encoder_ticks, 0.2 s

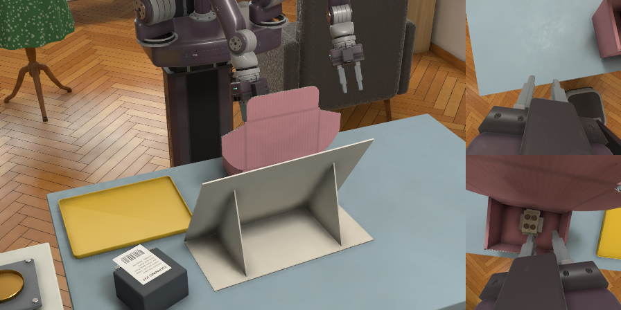R joints -20 18 46 79 -24 17 22, 523 -45 156, 39 2 -92, 32 -94 12, 35. L joints 28 22 22 128 -39 -23 -11, 409 314 148, 50 -1 -86, -34 -92 -19, 35. Torso joints 791. Base. Camera 2004 -646 1044, -80 29 -52, 35 94 -2
1817,2250,2568,2946,1771,2238,2303,35,2369,2294,2293,3508,1604,1784,1920,35,791,0,0,2048

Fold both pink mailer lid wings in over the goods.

1885,2283,2432,3146,1668,2046,2307,35,2387,2295,2352,3444,1456,1692,2024,35,794,0,0,2048
